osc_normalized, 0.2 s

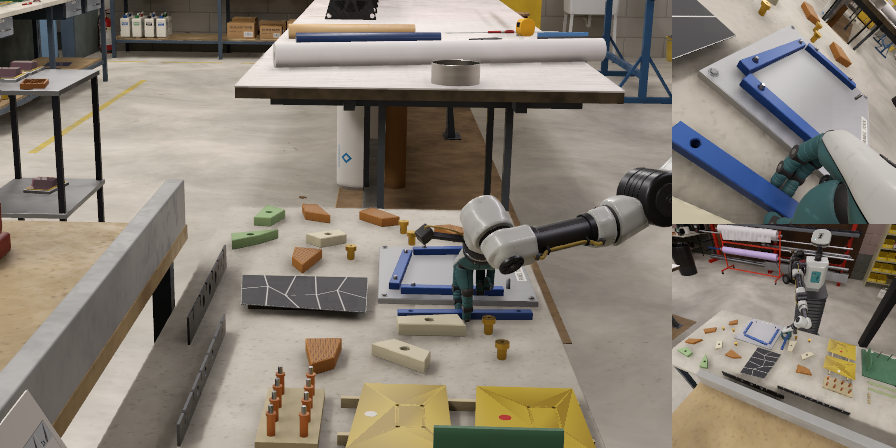R 622 -219 795, -1 0 -100, -19 -98 0, 21, tips 15 28 124, 24 65 125, 7 64 126, -10 40 66, -22 40 59. Base. Camera 1254 1555 1473, -21 -94 -27, -98 21 1

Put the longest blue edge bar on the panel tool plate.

[0.000, 0.000, 0.000, 0.000, 0.000, 0.000, 0.73, 0.002, 0.016, 0.000, 0.000, -0.020, 0.000, 0.000, -0.007, 0.003, 0.000, 0.000, 0.000, 0.000, 0.000, 0.000, 0.000, 0.000, 0.000]
